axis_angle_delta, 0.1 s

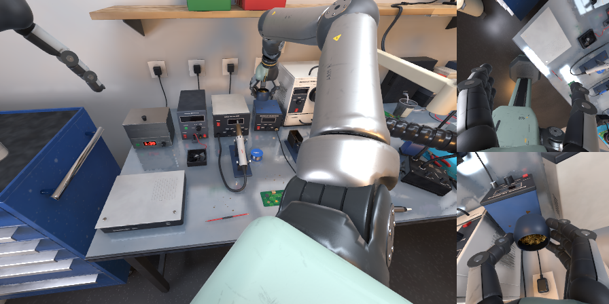R 484 -797 192, 20 -27 -94, 88 46 6, 59, tips 0 -40 145, 23 30 146, 0 37 147, -23 28 146. L 477 -95 436, 0 0 -100, 0 -100 0, 126, tips 0 76 145, 23 -74 147, 0 -74 147, -23 -74 147. Camera 106 -69 561, 46 -57 -68, -78 -62 0

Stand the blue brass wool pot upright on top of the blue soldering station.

right position: -0.6 -3.1 -1.3; rotation: -0.96 -0.29 0.01 0.4; gripper: 4.4; thumb: 0.0 1.7 -0.3; index: 0.0 -0.6 -0.1; middle: 0.0 -1.6 -0.2; ring: 0.0 -0.5 -0.1
left position: 0.0 0.0 0.0; rotation: -0.86 -0.50 0.10 0.1
